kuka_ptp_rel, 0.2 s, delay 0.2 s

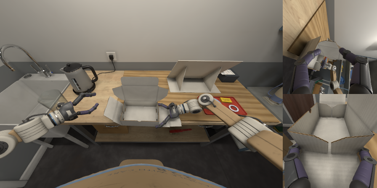R joints 40 26 -45 57 -68 20 95, 408 -93 35, 1 90 -44, 100 -1 0, 126, tips 0 -82 140, 0 80 141. L joints 53 82 -103 129 27 -5 -116, 402 249 200, 76 -61 -24, 26 -5 96, 50, tips 0 34 146, 0 -33 147. Torso joints 627. Base. Head 0 48. Camera 94 1 594, 67 0 -75, 0 -100 0

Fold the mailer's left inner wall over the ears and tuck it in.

R: PTP_REL {A1 -0.10, A2 0.09, A3 0.10, A4 0.24, A5 -0.01, A6 -0.07, A7 0.09}
L: PTP_REL {A1 -5.28, A2 -8.84, A3 -3.78, A4 -6.62, A5 14.50, A6 1.88, A7 1.01}
